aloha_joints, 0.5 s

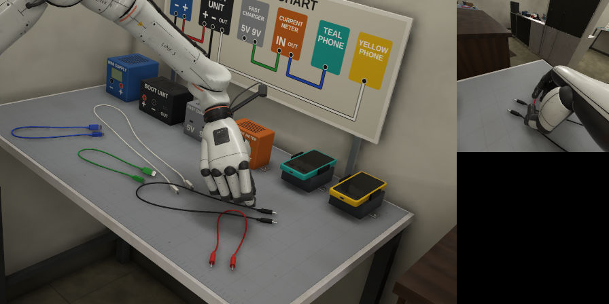R joints -5 40 88 -73 78 138, 717 -130 46, 39 -22 -90, -47 -88 1, 7, tips 24 46 155, 25 87 156, 9 62 106, -14 57 94, -31 56 85. Torso joints 460. Base. Camera 128 -1012 674, 45 78 -44, 89 -44 14
[-0.086, 0.703, 1.535, -1.266, 1.357, 2.406, 0.05, 0.024, 0.046, 0.155, 0.025, 0.087, 0.156, 0.009, 0.062, 0.106, -0.014, 0.057, 0.094, -0.031, 0.056, 0.085, 0.460, 0.000, 0.000, 0.000]

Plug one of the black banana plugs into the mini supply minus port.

[-0.093, 0.709, 1.545, -1.278, 1.331, 2.454, 0.05, 0.024, 0.047, 0.154, 0.025, 0.087, 0.156, 0.009, 0.062, 0.106, -0.014, 0.057, 0.094, -0.030, 0.056, 0.085, 0.460, 0.000, 0.000, 0.000]
